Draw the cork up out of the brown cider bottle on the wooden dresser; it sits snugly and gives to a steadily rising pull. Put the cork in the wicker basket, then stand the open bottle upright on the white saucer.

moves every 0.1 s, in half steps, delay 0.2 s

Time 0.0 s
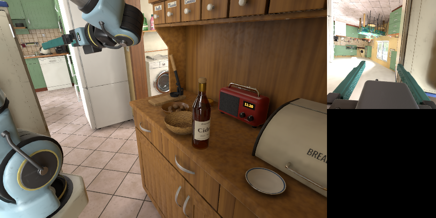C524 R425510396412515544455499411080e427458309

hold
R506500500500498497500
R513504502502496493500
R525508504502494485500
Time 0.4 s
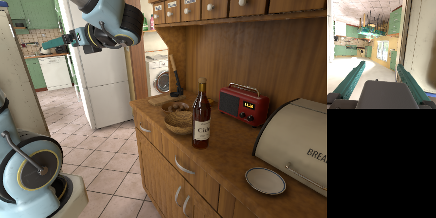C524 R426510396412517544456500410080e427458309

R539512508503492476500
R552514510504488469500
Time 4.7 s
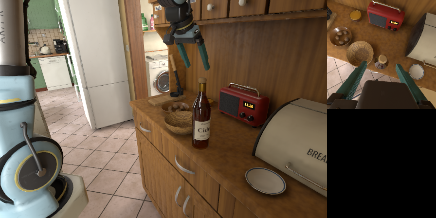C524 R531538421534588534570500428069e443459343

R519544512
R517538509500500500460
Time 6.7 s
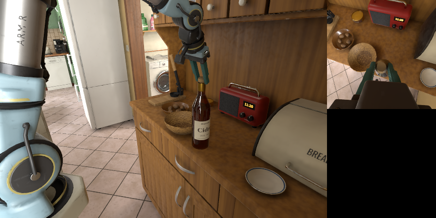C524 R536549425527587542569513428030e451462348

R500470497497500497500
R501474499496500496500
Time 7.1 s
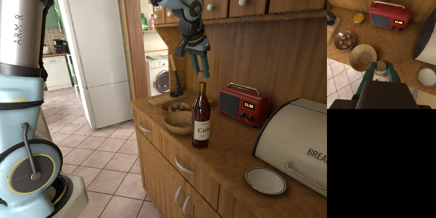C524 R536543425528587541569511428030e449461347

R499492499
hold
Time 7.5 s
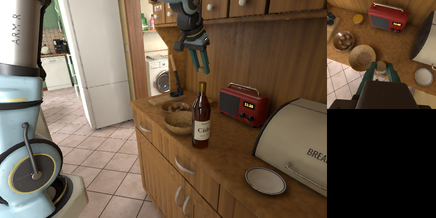C524 R536541425530587539569509428030e448461347

R497498506
R494498517500498500500
R487500533499496499500
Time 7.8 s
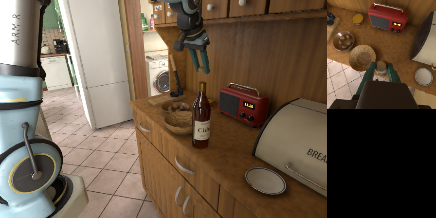C524 R536541425530587539569509428030e448461347

R482502549500496497500
R476512565500496497500e497510538
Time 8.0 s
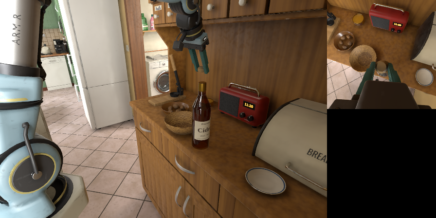C524 R535541428529587540570509429030e449461348

R471526575500492497500
R469548579499490496500
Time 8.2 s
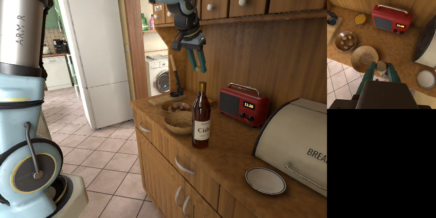C524 R532542436530587540571508430030e448462352

R474566567499492496500
R479582554500492497500
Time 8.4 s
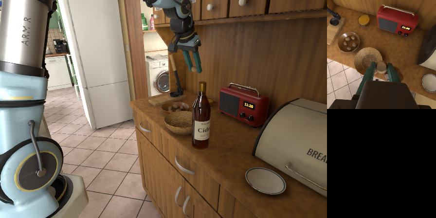C524 R529547444529587540574506433030e449464358

R484592539500490497500
R489598529500492497500
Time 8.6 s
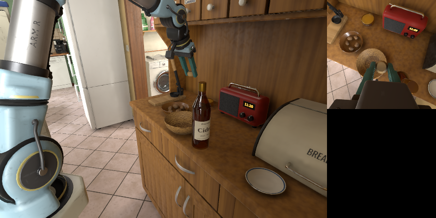C524 R527553449529587541575505434030e451467363

R490602522500492497500
R490602522499492499500
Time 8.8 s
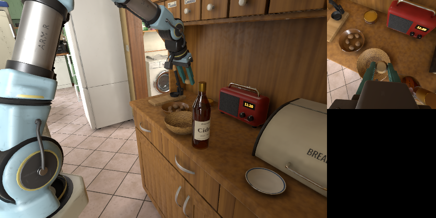C524 R525564453529586541578504437030e453470368

R492600521497492497500
R490602522499492496500
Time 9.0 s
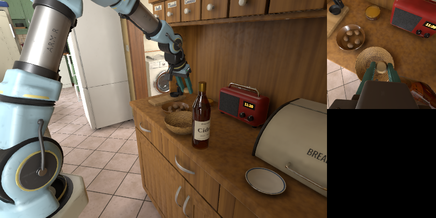C524 R524575456528586542579503439030e457473372

R492600521500492497500
R492596518500494497500
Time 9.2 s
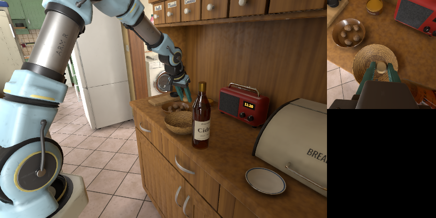C524 R523586458528586542581502442030e460478378

R492590518500496497500
R494574514
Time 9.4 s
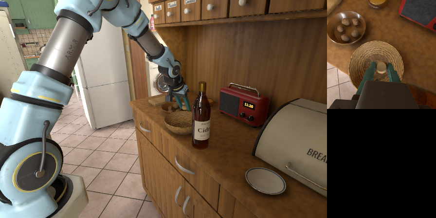C524 R522598460528586542583501444030e465483382

R495560510
R497544506
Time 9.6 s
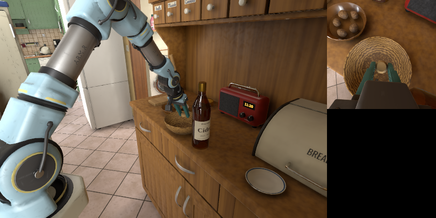C524 R521607462528586542583500445030e468487386

R497532503
R500522500
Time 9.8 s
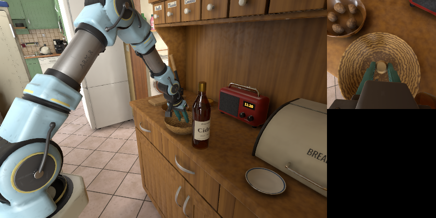C524 R521613463528586543583500445030e470491388

R500516500
R499510499
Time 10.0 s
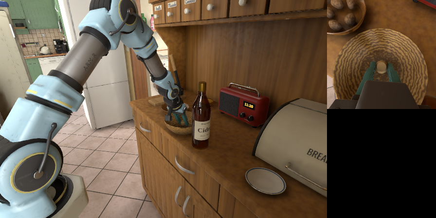C524 R521617464529586543583500445030e471492389

R499502499
hold
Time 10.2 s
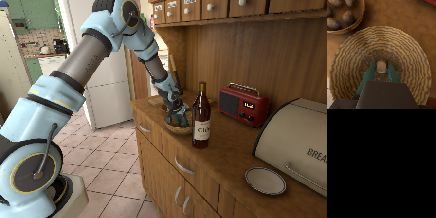C524 R521618464528586543583500445030e472493389

hold
R499500499500498500514
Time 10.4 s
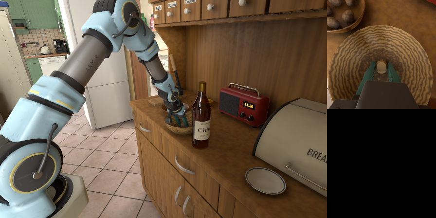C524 R521618464529586543583500445030e472493389

hold
hold
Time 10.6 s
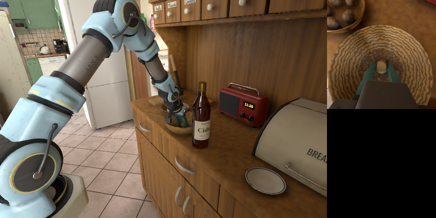C524 R521618464528586543584500445035e472493389

hold
R501496499
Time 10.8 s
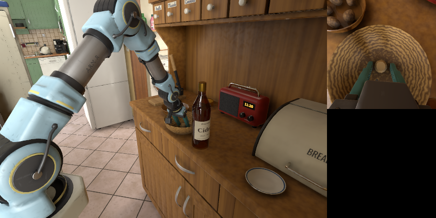C524 R521618464528586543584500445044e472493389

R501488499499502501500
R501470499
R499452499500502500500
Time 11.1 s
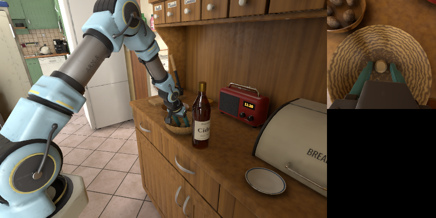C524 R521618463528586543584500445044e471492389

R500434494500504500500
R500418494500506500500
